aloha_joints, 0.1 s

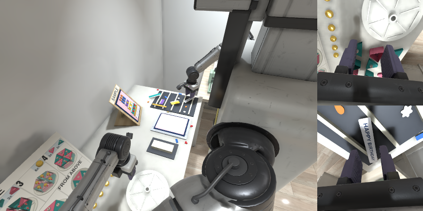R joints 71 90 -116 112 70 -49 -30, 280 -518 62, -1 0 -100, 86 -51 -1, 34. L joints 71 52 -92 133 69 -85 -4, 354 193 184, 0 0 -100, -100 -6 0, 44. Torso joints 588. Base. Camera 111 383 763, 32 -67 -67, -92 -40 -4
[1.234, 0.905, -1.613, 2.320, 1.209, -1.490, -0.075, 0.47, 1.231, 1.576, -2.024, 1.952, 1.219, -0.851, -0.528, 0.36, 0.588, 0.000, 0.000, 0.000]

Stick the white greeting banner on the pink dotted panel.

[1.235, 0.905, -1.614, 2.320, 1.209, -1.490, -0.074, 0.47, 1.201, 1.545, -2.040, 1.923, 1.190, -0.801, -0.490, 0.36, 0.588, 0.000, 0.000, 0.000]
